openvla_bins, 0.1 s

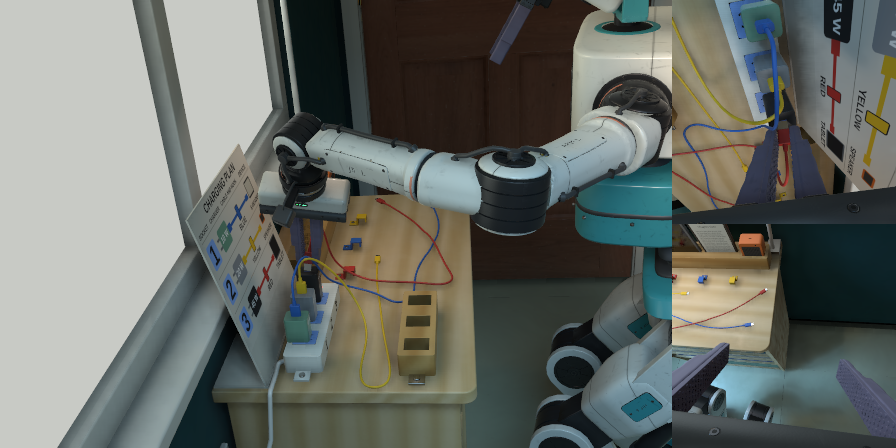R 336 -354 1622, -43 83 35, 18 -30 94, 128. L -45 47 1261, 1 62 79, -99 -11 10, 15. Camera 709, -10 -89 -44

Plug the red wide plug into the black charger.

128 128 128 128 128 128 255 127 130 127 136 131 121 0
